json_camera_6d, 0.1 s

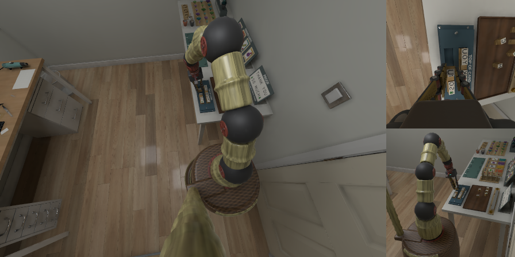R 49 -304 975, 22 32 92, 97 -20 -16, 21. Base. Camera 869, 0 -37 -93
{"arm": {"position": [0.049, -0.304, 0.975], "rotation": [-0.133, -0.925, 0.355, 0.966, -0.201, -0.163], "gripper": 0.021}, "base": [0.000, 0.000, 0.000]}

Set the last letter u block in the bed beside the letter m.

{"arm": {"position": [0.049, -0.301, 0.983], "rotation": [-0.133, -0.925, 0.355, 0.966, -0.201, -0.163], "gripper": 0.012}, "base": [0.000, 0.000, 0.000]}
